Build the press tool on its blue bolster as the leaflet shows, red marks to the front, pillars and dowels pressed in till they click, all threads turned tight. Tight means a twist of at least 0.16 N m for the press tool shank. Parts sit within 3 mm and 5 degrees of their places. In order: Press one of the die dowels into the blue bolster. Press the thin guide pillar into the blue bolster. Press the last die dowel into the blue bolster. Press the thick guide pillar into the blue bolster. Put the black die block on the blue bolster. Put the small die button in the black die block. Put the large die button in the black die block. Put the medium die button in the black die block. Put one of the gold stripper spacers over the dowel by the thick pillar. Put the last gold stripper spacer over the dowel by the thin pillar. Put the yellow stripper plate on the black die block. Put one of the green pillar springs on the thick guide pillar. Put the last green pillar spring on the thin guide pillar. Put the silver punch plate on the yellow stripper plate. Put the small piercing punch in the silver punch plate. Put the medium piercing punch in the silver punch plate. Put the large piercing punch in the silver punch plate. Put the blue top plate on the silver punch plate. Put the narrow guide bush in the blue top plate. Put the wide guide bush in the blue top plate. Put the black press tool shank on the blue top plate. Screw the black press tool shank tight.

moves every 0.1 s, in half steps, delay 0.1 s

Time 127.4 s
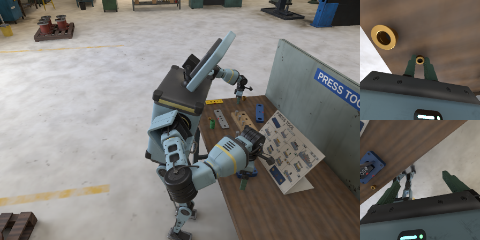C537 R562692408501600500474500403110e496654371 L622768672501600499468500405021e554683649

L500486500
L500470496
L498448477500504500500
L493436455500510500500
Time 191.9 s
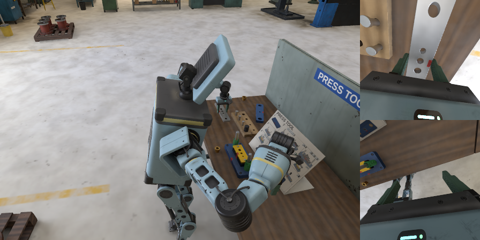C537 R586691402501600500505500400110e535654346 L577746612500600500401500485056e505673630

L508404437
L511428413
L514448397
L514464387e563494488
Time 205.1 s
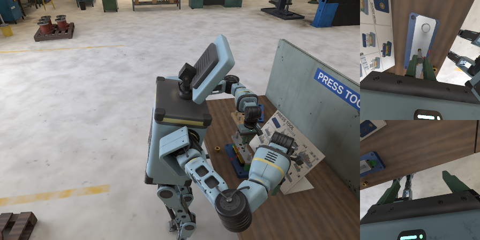C537 R586692402501600500505500400110e535654346 L590724496500600500401500484017e575669572

hold
hold
hold
L502500500
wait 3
L500502500
L502504500
L502506500
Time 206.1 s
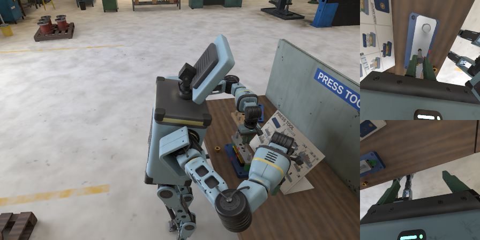C537 R586692402501600500505500400110e535654346 L591724496500600499401500484017e575669572

L502508500
L502510500
L500510500
L500510500
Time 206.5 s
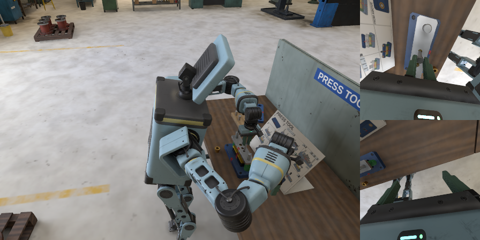C537 R586692402501600500505500400110e535654346 L591726496499600500401499484017e575670572

L500510500
L500512500
L500512500
L500510500
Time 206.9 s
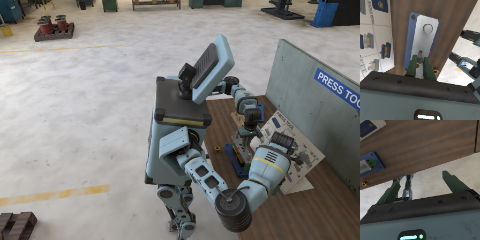C537 R586692402501600500505500400110e535654346 L591728496500600500401500484017e575671572

L500510500
L500510500
L500512500
L500516500
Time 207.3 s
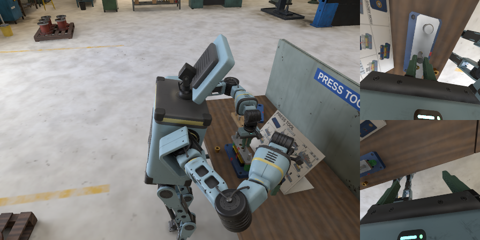C537 R586692402501600500505500400110e535654346 L591730496500600499401500484017e575672572

L500520500500500500500
L500500500
hold
hold
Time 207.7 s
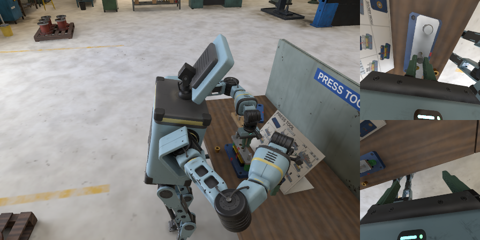C537 R586692402501600500505500400110e535654346 L591730496500600499401500484017e575672572

hold
hold
hold
hold
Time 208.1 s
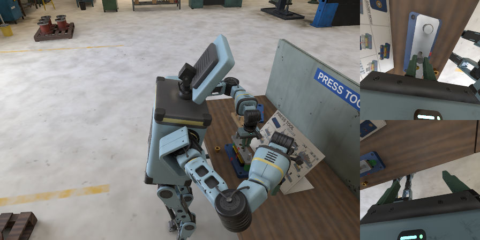C537 R586692402501600500505500400110e535654346 L591730496500600499401500484017e575672572

L500502500
L500506500
L500510500
L500514500
L500518500
L500520500
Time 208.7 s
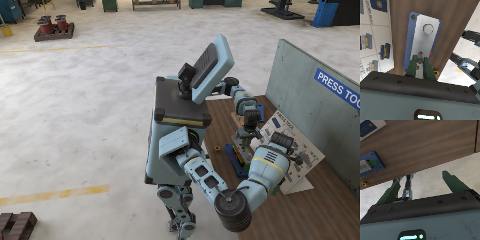C537 R586692402501600500505500400110e535654346 L591730496500600499401500484017e575672572

L502500500
L500500502
hold
hold
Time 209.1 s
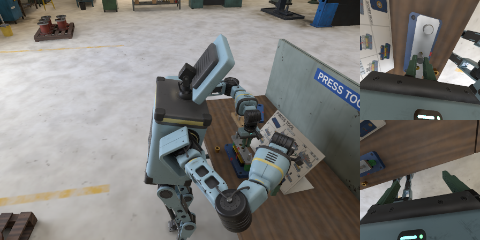C537 R586692402501600500505500400110e535654346 L591730496500600499401500484017e575672572

hold
L500500500
L500500500
L498504500
L498506500
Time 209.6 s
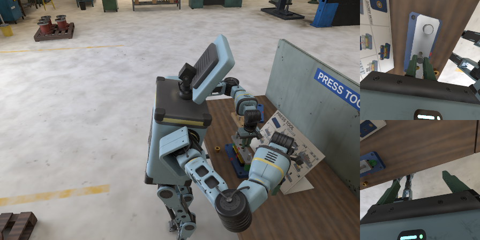C537 R586692402501600500505500400110e535654346 L591730496500600499401500484017e575672572

L498508500
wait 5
L498506502
L500506502
L502506500
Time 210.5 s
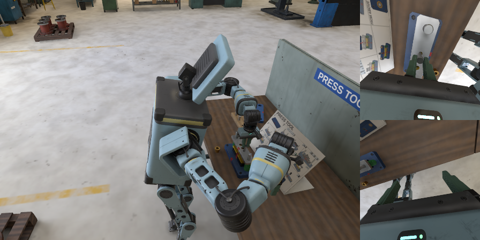C537 R586692402501600500505500400110e535654346 L591730496501600499401500484017e575672572

L500506498
hold
hold
L498508498
L496508498
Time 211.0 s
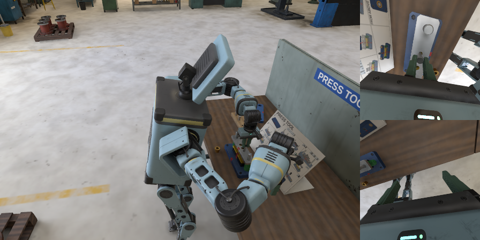C537 R586692402501600500505500400110e535654346 L591730496500600500401500484017e575672571

L496506498
L494506498
L494506500
L498504504
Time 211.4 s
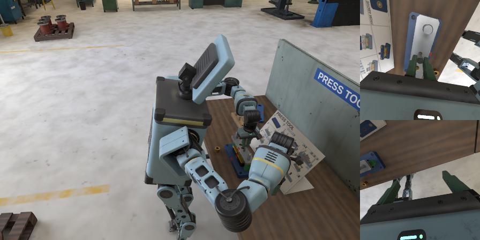C537 R586692402501600500505500400110e535654346 L591730495500600500401500484017e575673571

L500502502
L500504502
L500506500
L500508500
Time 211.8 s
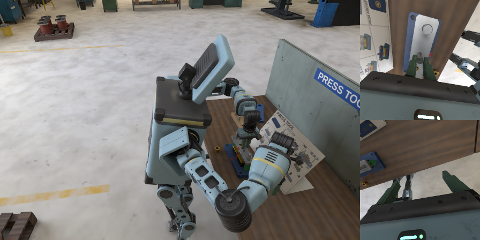C537 R586692402501600500505500400110e535654346 L591731495500600499401500484017e575673572

L500508500500500500500
L500508500
L500508500
L500508500
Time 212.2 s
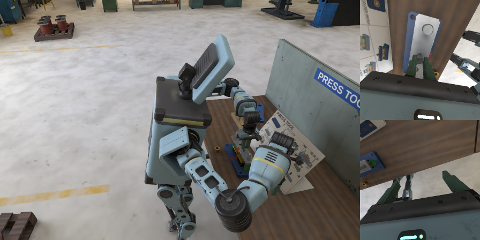C537 R586692402501600500505500400110e535654346 L591733495500600499401500484017e575674572

L500508500
L500508500
L500508500502500500500
L500508500
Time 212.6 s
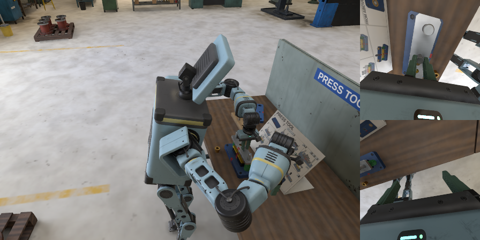C537 R586692402501600500505500400110e535654346 L591734495500600499401500484017e575675572

L500508500
L500508500
L500508500
L498508500500500502500
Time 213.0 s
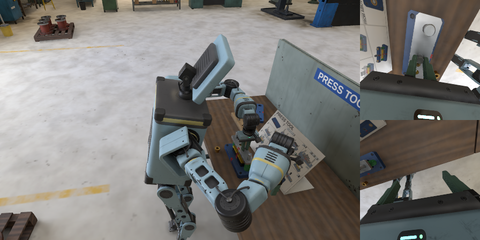C537 R586692402501600500505500400110e535654346 L591736495500600500401500484017e575676571

L498508500
L500508500502500500500
L500510500
L500510500
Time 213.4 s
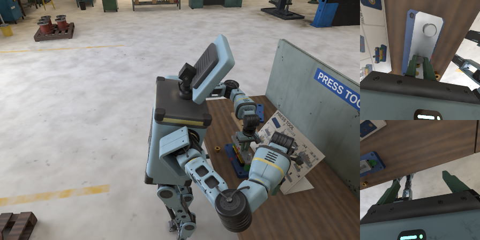C537 R586692402501600500505500400110e535654346 L591737496500600501401500484017e575677571

L500510500500500502500
L498504500
L500502500
L500504502502500500500
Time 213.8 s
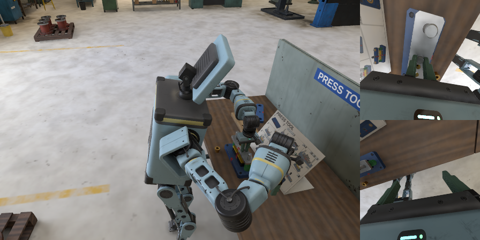C537 R586692402501600500505500400110e535654346 L591739496499600501401499484017e575677571

L500506502
hold
L500508502
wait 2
L500508502502500502500
hold
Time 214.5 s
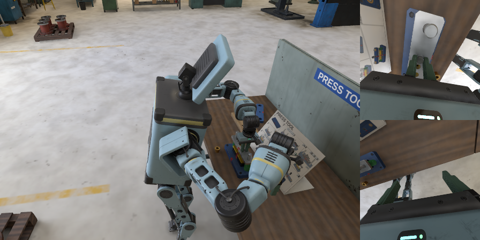C537 R586692402501600500505500400110e535654346 L591739496499600501401500484017e575677570

L500500500500500500500
hold
hold
hold
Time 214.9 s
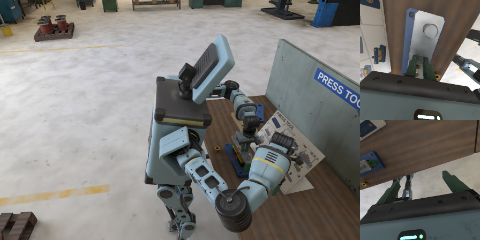C537 R586692402501600500505500400110e535654346 L591739496499600501401499484017e575677570

hold
L500500500500500500510
hold
hold
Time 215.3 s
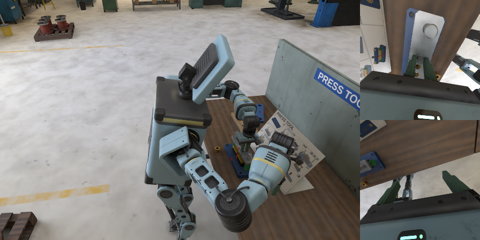C537 R586692402501600500505500400110e535654346 L591739496499600501401499484026e575677570

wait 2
L502492500
L502480500500500500511
L505460510
L511446523
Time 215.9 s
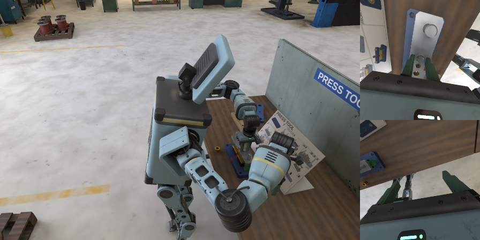C537 R586692402501600500505500400110e535654346 L591737496499600501401499484035e575676570

L525452549
L538476574
L547498589
L549508593
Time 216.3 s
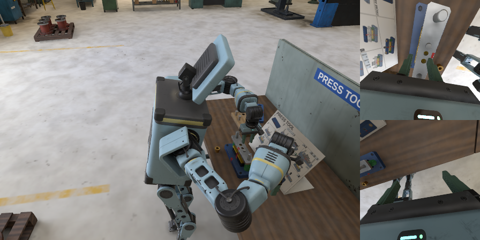C537 R586692402501600500505500400110e535654346 L596728505499600501401499484038e572672578

L549510595e469498560
L547510595e469496556
L542510598e467500554
L536512600500500500500e465504552
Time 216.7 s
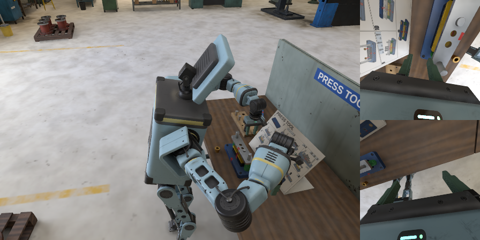C537 R586692402501600500505500400110e535654346 L606730526499600501401499484038e566672591

L532510602e463502550
L526510605e461502548
R500502500 L516512605500500500500e459502548
L508510606e457502549
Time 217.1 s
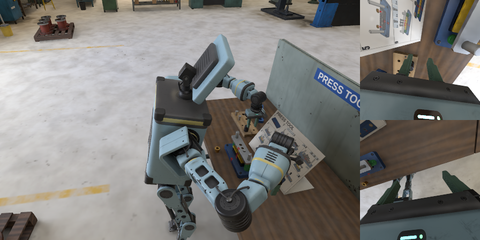C537 R586692402501600500505500400110e535654346 L613732548499600500401499484038e559673601

L502510606500500498500e453502547
L496510606e450502543
L492510607e450500541
L488512605e452500537
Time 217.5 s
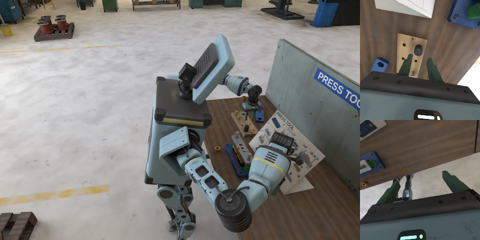C537 R586692402502600500505500400110e535654346 L614734570500600500401500485038e548673611

L486512605
L486510605498500500500
L485530591
L490550569
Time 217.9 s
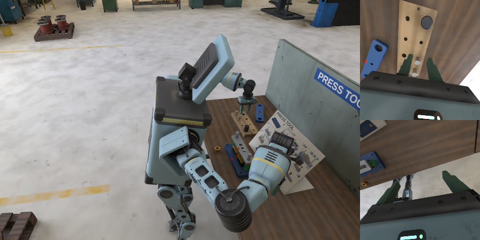C537 R586692402501600500505500400110e535654346 L611737593500600499401500485038e538673619

L496554540
L499544516
L500526502
hold
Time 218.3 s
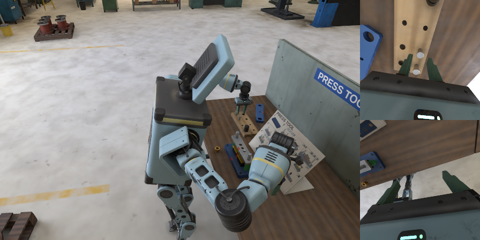C537 R586692402501600500505500400110e535654346 L610747603500600499401500485038e536677620

hold
L500500500
hold
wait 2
L500510500
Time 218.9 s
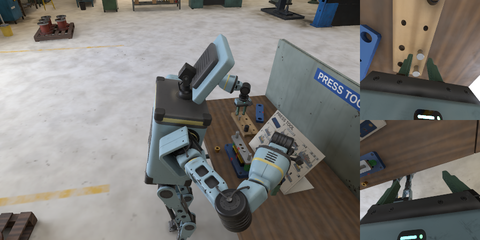C537 R586692402501600500505500400110e535654346 L610748603500600499401500484038e536678620

L498520500500498498500
L498528500
L500524500500500500462
L500516500
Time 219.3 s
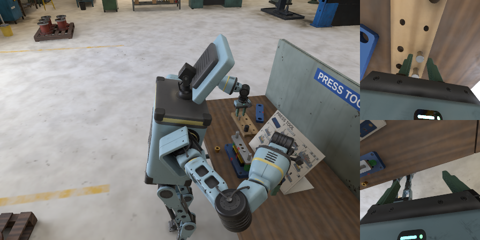C537 R586692402501600500505500400110e535654346 L610752603501600499401500484038e536679620

hold
hold
L500498500
L500486500
L500468500e496480506
